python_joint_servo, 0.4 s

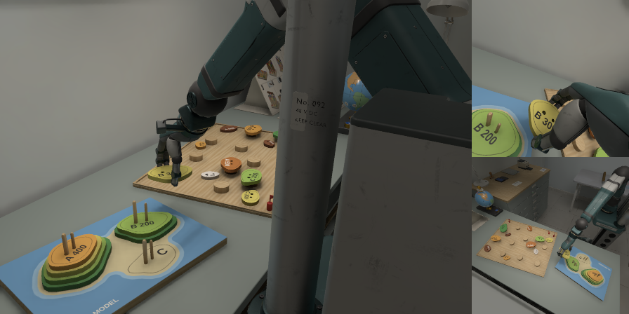R joints -70 37 97 8 14, 261 606 127, -12 8 -99, 52 86 1, 67, tips 15 6 125, 21 88 125, 4 88 125. Torso joints 598. Base. Camera -388 57 541, 79 46 -40, 51 -86 3
arm.servo_j([-1.214, 0.651, 1.687, 0.135, 0.236])
arm.gripper.move(0.067)
arm.move_thumb(0.015, 0.006, 0.125)
arm.move_index(0.021, 0.088, 0.125)
arm.move_middle(0.004, 0.088, 0.125)
torso.move(0.598)
base.move(0.000, 0.000, 0.000)

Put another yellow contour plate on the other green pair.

arm.gripper.move(0.052)
arm.move_thumb(0.017, 0.030, 0.122)
arm.move_index(0.020, 0.072, 0.124)
arm.move_middle(0.004, 0.080, 0.125)
base.move(-0.084, 0.000, 0.004)
